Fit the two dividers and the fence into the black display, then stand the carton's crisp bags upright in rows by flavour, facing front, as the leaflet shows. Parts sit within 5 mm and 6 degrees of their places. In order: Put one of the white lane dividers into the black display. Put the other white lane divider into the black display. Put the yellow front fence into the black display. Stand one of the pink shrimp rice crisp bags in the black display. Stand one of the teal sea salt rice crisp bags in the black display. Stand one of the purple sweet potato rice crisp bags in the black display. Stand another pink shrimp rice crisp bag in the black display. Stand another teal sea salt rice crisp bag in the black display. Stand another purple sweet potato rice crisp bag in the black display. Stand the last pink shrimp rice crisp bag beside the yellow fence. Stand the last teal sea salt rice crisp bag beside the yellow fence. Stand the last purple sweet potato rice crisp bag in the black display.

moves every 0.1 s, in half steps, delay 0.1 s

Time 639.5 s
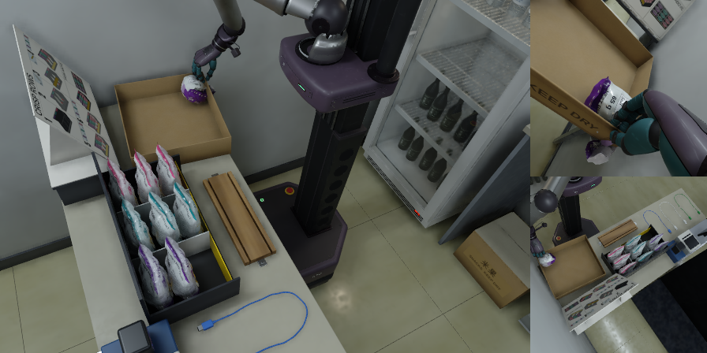C550 R463747569498600506407500464006t515538624i522559625m504560625r487561621l472562610e472622534

R502456500t500496500m500502500r500502500
R502456500r500502500
R502456498m500502500r500502500l500502500
R502460498m500501500
R504464499
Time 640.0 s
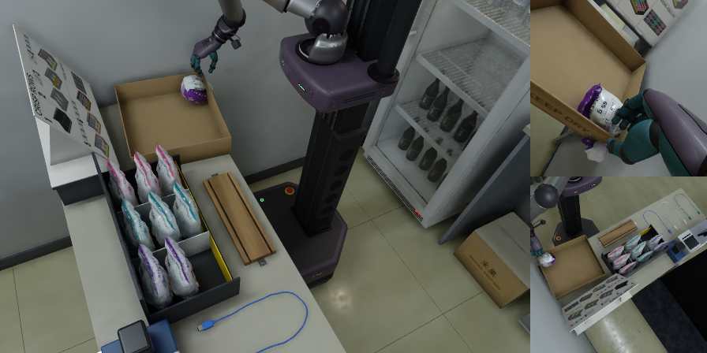C550 R463738569498600507407500464022t515528624i521565625m504565625r487565622l472567610e474614532

R502476498
hold
hold
R502498500
hold
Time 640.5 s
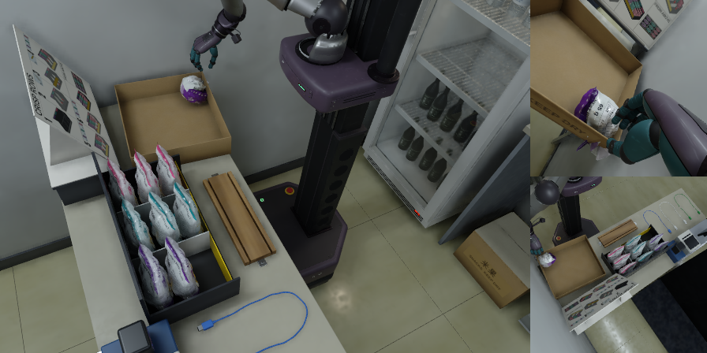C550 R463733569498600507407500464022t515528624i521565625m504565625r487566622l472568610e475610531

hold
hold
hold
hold
hold
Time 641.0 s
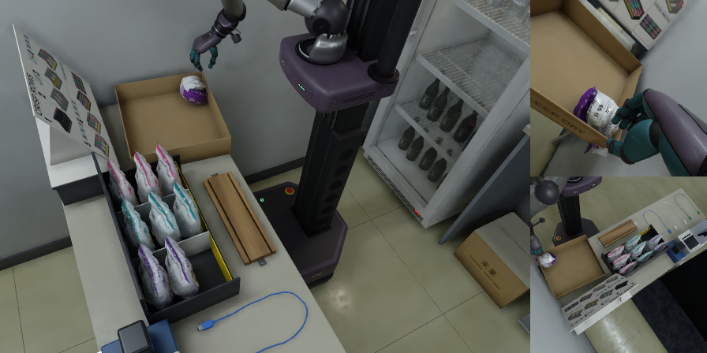C550 R463733569498600507407500464022t515528624i521565625m504565625r487566622l472568610e475610531

hold
hold
hold
hold
hold
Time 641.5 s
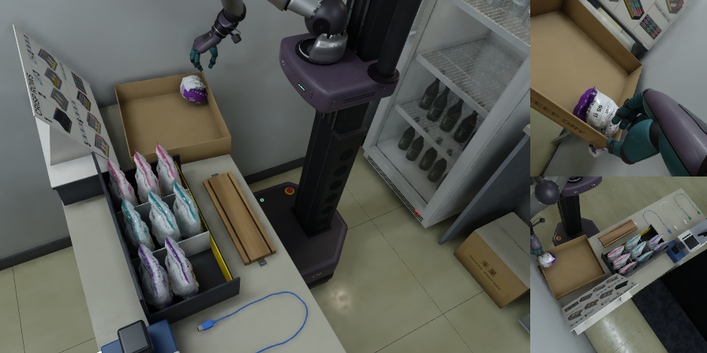C550 R463733569498600507407500464022t515528624i521565625m504565625r487566622l472568610e475610531

R503494494499514506500t500499500i500501500m500501500
R504490491496528509500r500501500l500501500
R506488489496540513500
R506488489496544513500t500498500i500502500m500502500r500502500l500502500
R506488487496544513500
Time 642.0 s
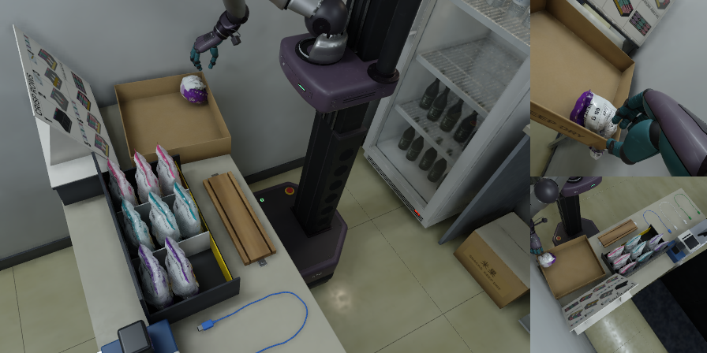C550 R463732568494600505403496476024t515527624i521566625m504566625r487567622l472569610e476608531

R506486487496544513500t500498500i500502500r500502500l500502500
R506486487495544515500e500490490
R506486487495544515500t500499500i500501500m500501500
R504488487495544515500r500501500
R505488485496544513500t500498500i500501500m500502500r500501500l500501500
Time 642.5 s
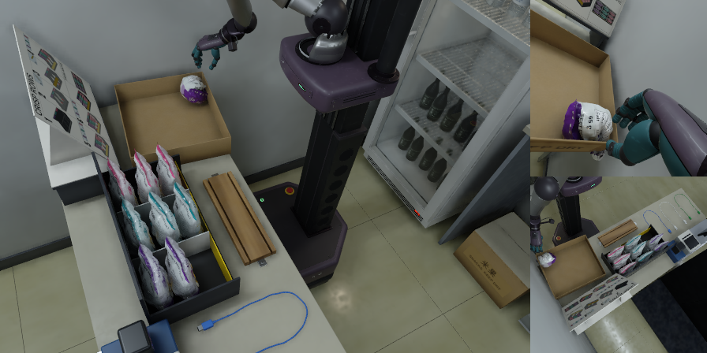C550 R463730565485599505402485510028t515525624i521568625m504568625r487569622l472571610e476605530

R505488485496544513500i500501500r500501500
R505486485496544513500i500502500m500502500r500502500l500502500
R504488487496544513500
R504488487496544513500t501499500i500502500l500502500
R506488487495544515500m500501500
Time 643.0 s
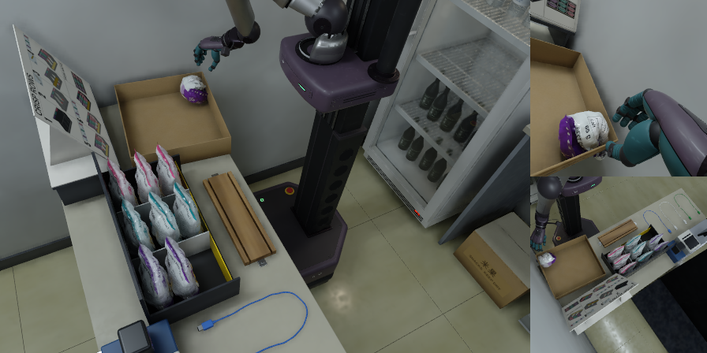C550 R463727562477597508412476542032t514524624i521570625m504571625r487571622l472573610e476603526

R504486487495544515500t500498500m500501500r500501500l500502500
R505488485496544513500i500501500
R505488485496544513500t500498500i500501500m500502500r500502500
R505488485496544513500m500501500
R505488485496544513500t500498500i500502500m500502500r500502500l500501500
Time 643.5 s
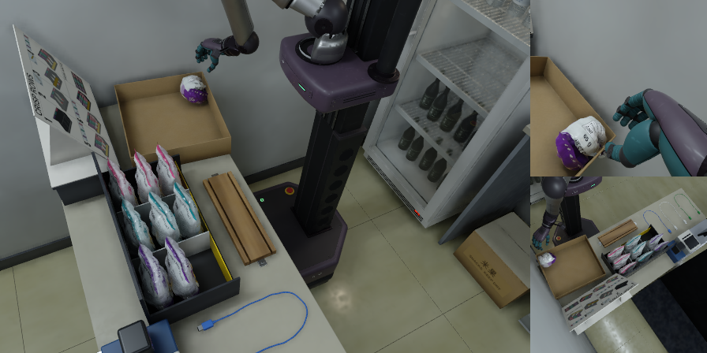C550 R463724560471595513434470568035t515522624i521572625m504572625r487572622l472575610e476602521

R503488484495544515500i500501500
R503490484495544515500t500498500i500502500l500502500
R503492482495544517500r500501500
R501494482497544518500t500498500m500501500r500501500l500502500
R500496480496542520500t500499500i500501500r500501500
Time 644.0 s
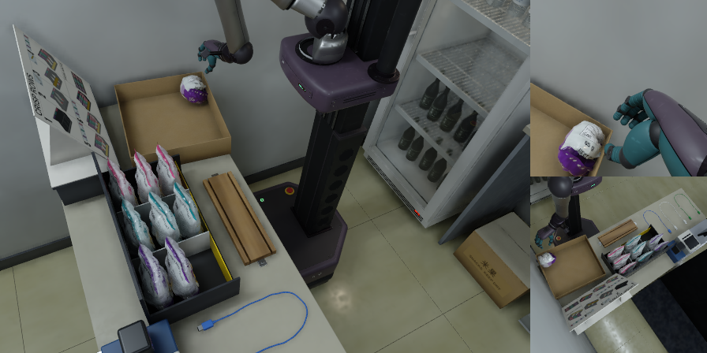C550 R464722557465592520463467587039t515520624i521574625m504574625r487574622l472576610e475600515

R498498477496542520500t500498500i500501500m500502500r500502500l500502500
R498500475496542522500t500499500i500501500
R497502473496540522500t500498500i500502500m500502500r500502500
R497506471498540524500
R495506471498540524500m500502500r500501500l500501500
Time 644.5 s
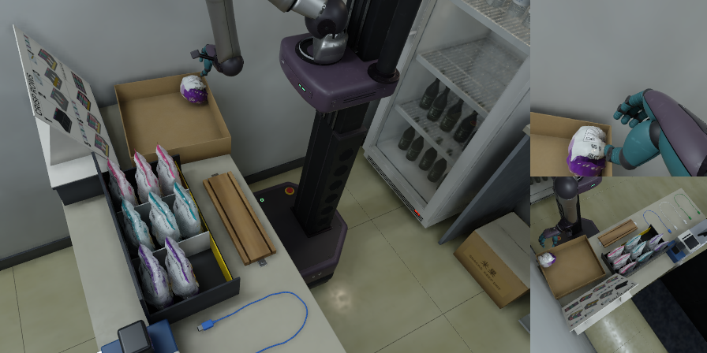C550 R463722552459586530497466594043t515518624i521576625m504576625r487577622l472579610e474601510

R495508471497540526500
R493506472497538526500t500498500i500501500r500501500l500502500
R493508470497538526500r500501500
R493508470498538524500i500502500m500501500r500502500l500502500
R493508470498540524500
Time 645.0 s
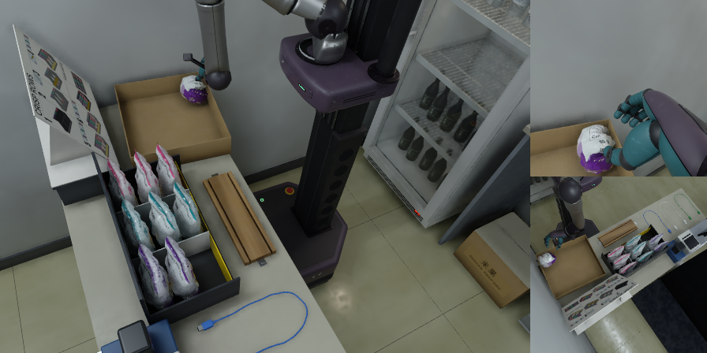C550 R461723546454579541531471590047t515516624i521577625m504578625r487578622l472580610e472606507

R493508470497540526500t500498500i500502500m500502500r500502500l500502500
R493506470497538526500
R493506472497538526500i500502500r500502500
R491506472497538526500
R491508472497540526500t501498500m500502500l500501500
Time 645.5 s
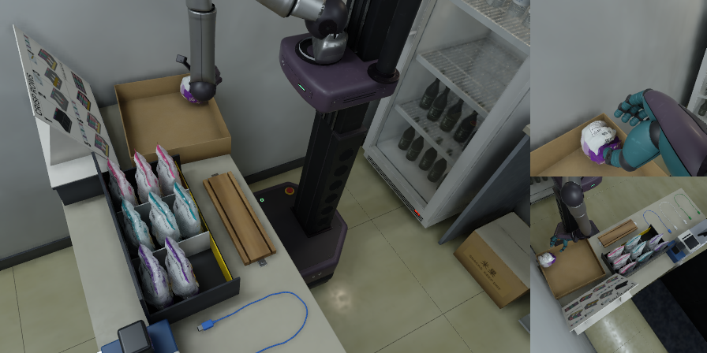C550 R459724540454571554561481577051t514514624i521580625m504580626r487580622l472583610e470610505

R491508470497540526500
R493506472498536524500
R495504481497526516500
hold
R500500498
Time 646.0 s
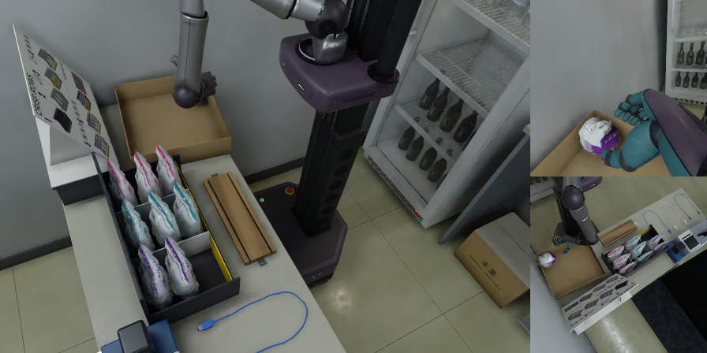C550 R457726535458564565581494558054t515512624i521581625m504582625r487581622l472584610e469613505

hold
hold
R499500494501508506500i500501500r500501500l500501500
R498502489500516510500
R498502489500514510500
R499502494499508506500
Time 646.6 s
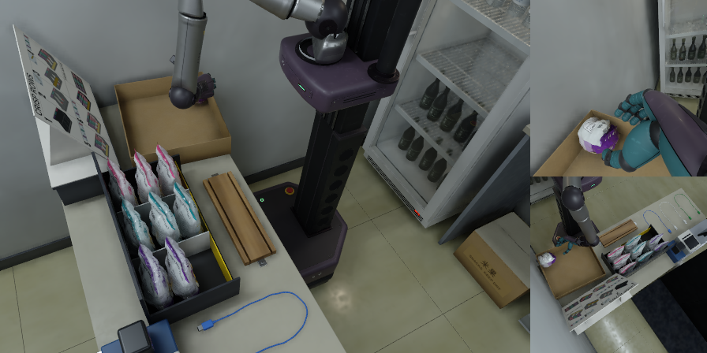C550 R456726533460562567585498553054t515512624i521581625m504582625r487582622l472585610e469614505

hold
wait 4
R502498502
R501498504
hold
hold
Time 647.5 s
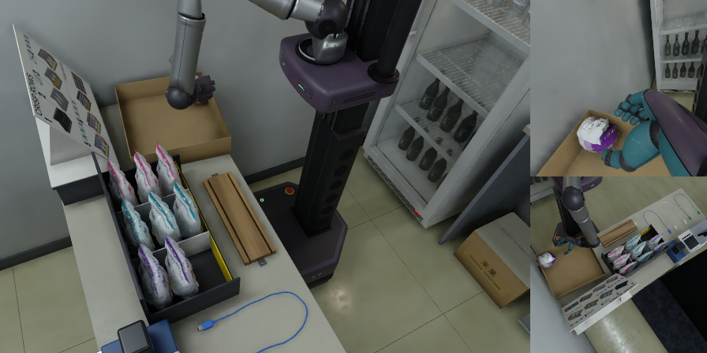C550 R456726533461562568587500550055t515512624i521581625m504582625r487582622l472585610e469614505

hold
R492516509506506491500i500501500r500501500
R485532518509510481500t500499500m500501500
R479548527513514474500
R476552530513516472500i500501500r500501500l500501500
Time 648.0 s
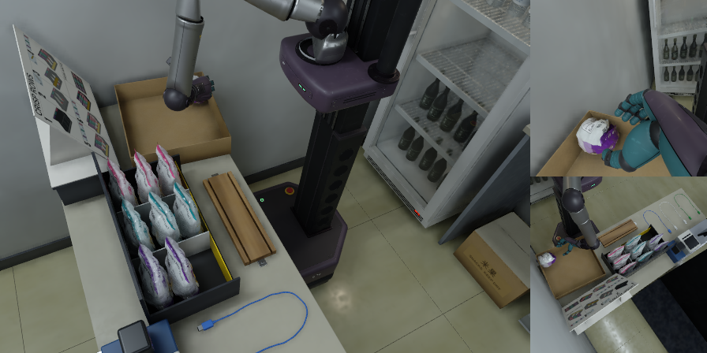C550 R455728534466562571588495547055t515512624i521582625m504582625r487583622l472585610e468618505

R476554530514516470500t500499500
R478552531513516472500
R483546527513514474500
R486536522510510479500
R492522513506506487500
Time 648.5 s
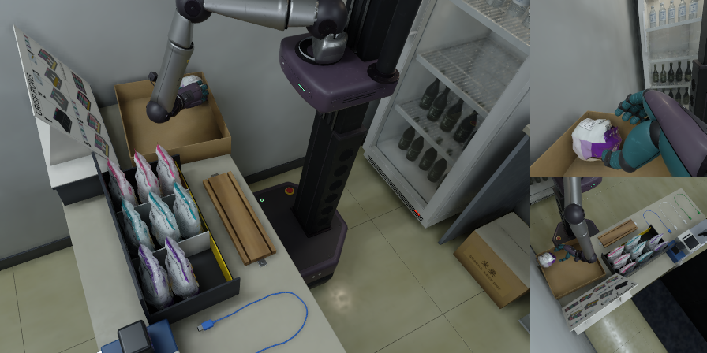C550 R451739541488559580589471535057t515511624i521583625m503582625r487583622l472586610e465640506

hold
hold
hold
hold
hold
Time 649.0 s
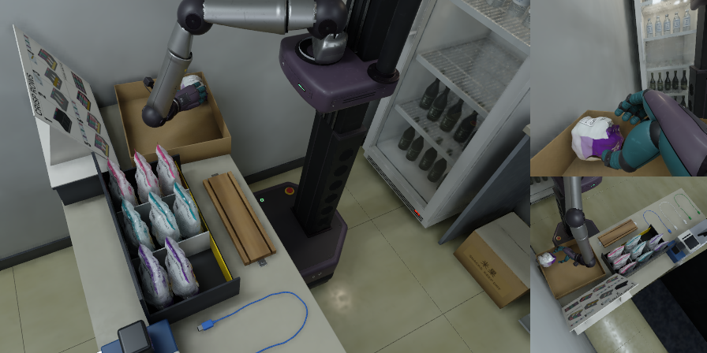C550 R449742543494558582588465531057t515511624i521583625m503582625r487583622l472586610e465646506

hold
hold
hold
hold
hold
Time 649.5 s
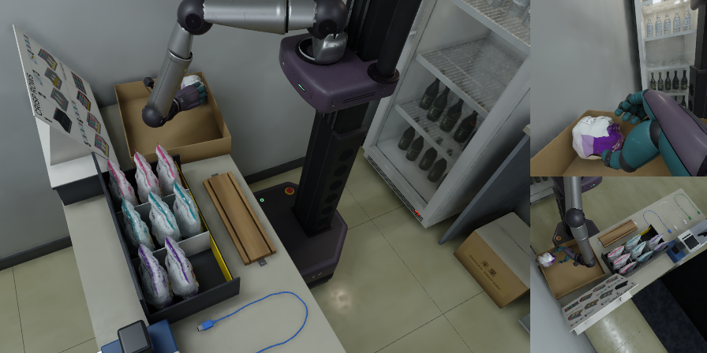C550 R449742543493558582588465532057t515511624i521583625m503582625r487583622l472586610e465646506

hold
hold
hold
R501504508500490490500t500502500i500498500m501499500r500498500l500498500
R501508514499480482500t500507500i499497500m501498500r500496500l500496500
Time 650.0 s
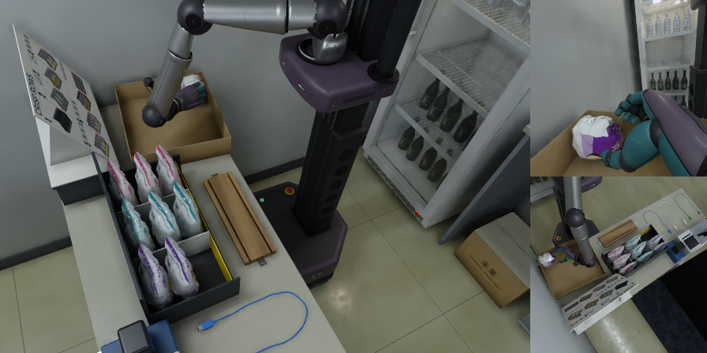C550 R449742543493558582588465532057t515511624i521583625m503582625r487583622l472586610e465646506

R500512520499474473500t500504500i500496500m500496500
R500512520499474473500t500511499i500494499m500496499l500497500
R500512522498480479500t499500500i500499500m500499500
R500512522498486487500t500499500i499500500m500499500
R500514522i500501500
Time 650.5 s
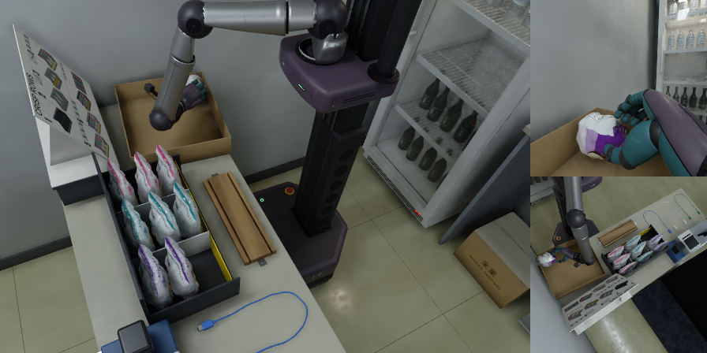C550 R449744546490559580577453544044t515518624i521577625m504579625r487580622l472581610e465648504

R500514520
R499510514
hold
hold
Rt500505500i500496500m500495500r500495500l500497500
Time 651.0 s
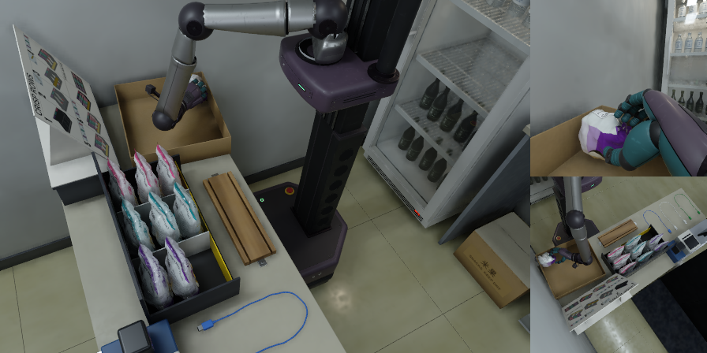C550 R449747550489560579573450547048t515516624i521578625m504579625r487580622l472581610e466650505

hold
Rr500495500
Rt500504500i500496500m500495500r500495500l500497500
Rt500503500m500495500r500495500l500497500
Rt500503500i500496501m500495500r500495500
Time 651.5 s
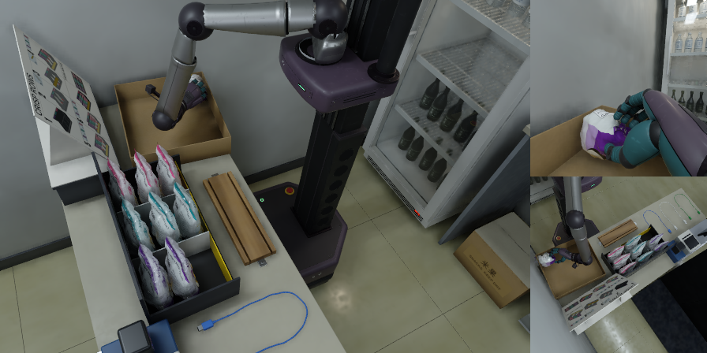C550 R449747550489560579573450547039t515520624i521574625m504576625r487574622l472578610e466651505

Rt500504500i500497500m500494499r500495500l500497500
Ri500496500m500494499r500495500l500497500
Rt500504500i500495500m500497499r500495500l500496500
Rt500505500m500499499r500494500l500496500
Ri500495500r500494500l500496500
